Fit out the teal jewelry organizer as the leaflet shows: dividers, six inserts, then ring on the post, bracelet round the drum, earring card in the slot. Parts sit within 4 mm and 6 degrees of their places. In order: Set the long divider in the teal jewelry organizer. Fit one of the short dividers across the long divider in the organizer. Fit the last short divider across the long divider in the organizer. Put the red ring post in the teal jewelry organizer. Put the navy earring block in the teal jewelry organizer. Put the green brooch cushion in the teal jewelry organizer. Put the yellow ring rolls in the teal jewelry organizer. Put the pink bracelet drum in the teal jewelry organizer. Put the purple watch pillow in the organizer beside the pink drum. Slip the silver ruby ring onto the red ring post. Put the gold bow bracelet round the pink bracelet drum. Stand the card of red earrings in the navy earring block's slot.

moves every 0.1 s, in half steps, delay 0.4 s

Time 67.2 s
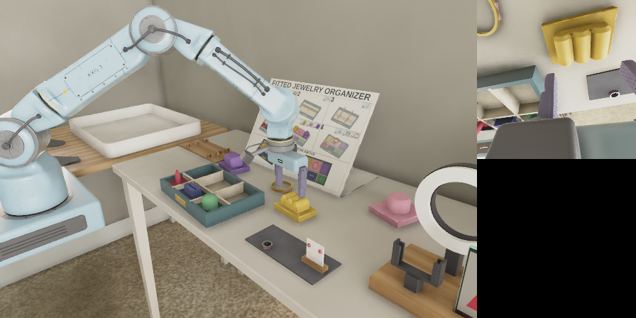C522 R523603458500600500556500417071e455506463

R502524500
R502514498
R500504498
hold
R500500500500500500460
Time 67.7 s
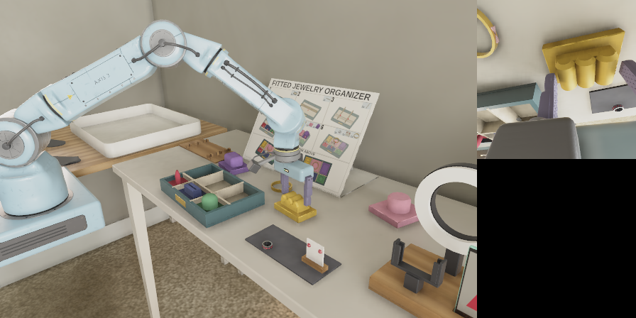C522 R527610461500600500556500417071e459514464

R500500500500500500460
R500500500500500500460
R500500500500500500460
R500500500500500500490
R500500500500500500490
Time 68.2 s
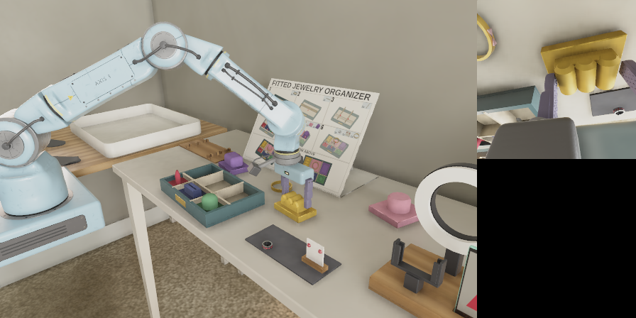C522 R527612460500600500556500417069e460515464

R500500500500500500490
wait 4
R500474500
R496448501500498500500
R478438513500486500500
R457444528500470500500
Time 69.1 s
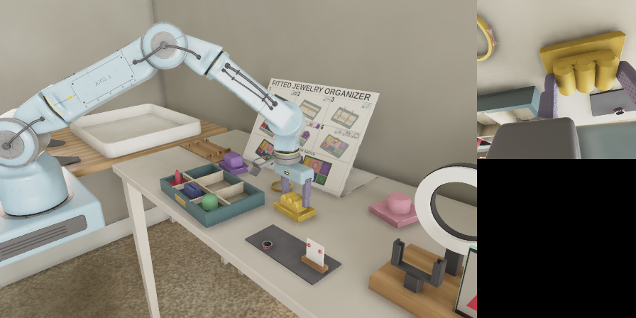C522 R527612460500600500556500417065e460515463

R437460541498454500500
R421478548500444500500
R413492553500438500500
R410496555500438500500
R413500553500440500500
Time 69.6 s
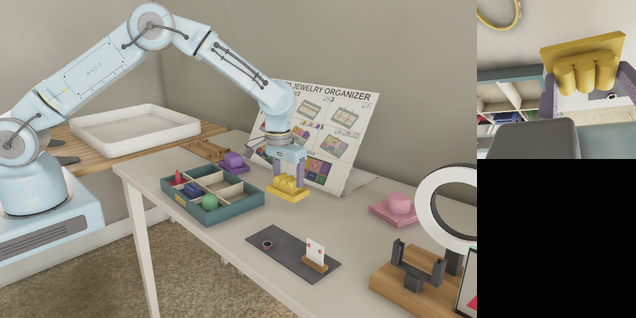C522 R520599464500600500568500427065e453504464

R415500551500440500500
R413500553500438502500
R410500555500438502500
R412500555500438500500e460470520
R415502551500440500500
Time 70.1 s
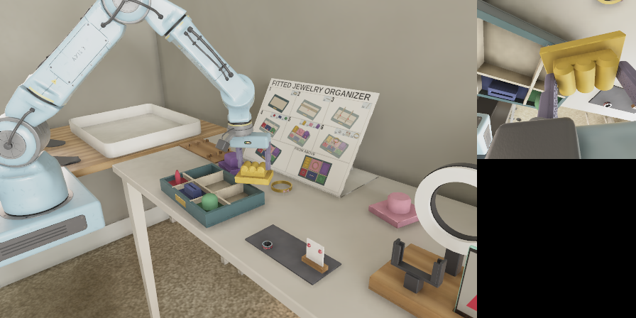C522 R496597478501600500597499476065e441489466

R419506550500444500500
R428508543500450500500
R444514534500462500500
R464518523500476500500
R482512511500488500500
